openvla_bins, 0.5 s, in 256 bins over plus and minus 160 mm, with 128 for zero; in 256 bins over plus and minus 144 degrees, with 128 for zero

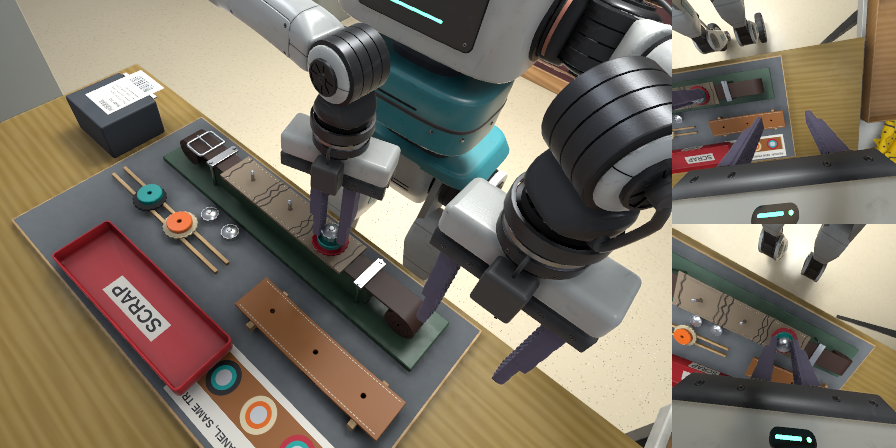R -6 7 620, -7 60 79, 91 36 -19, 25. L 127 110 432, -8 60 80, 74 57 -36, 78. Base. Camera 602, 7 -60 -79

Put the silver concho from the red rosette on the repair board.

128 126 125 131 109 102 39 128 128 128 128 128 128 155 128 128 128
